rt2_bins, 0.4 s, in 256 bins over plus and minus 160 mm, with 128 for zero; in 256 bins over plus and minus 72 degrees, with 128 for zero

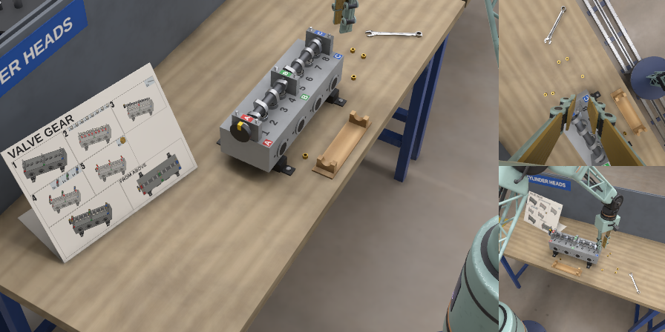R 681 -411 227, 0 0 -100, -76 65 0, 30. Camera 59 1106 1438, 35 -58 -74, -86 -51 0

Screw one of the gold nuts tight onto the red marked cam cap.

0 125 123 127 128 129 158 211
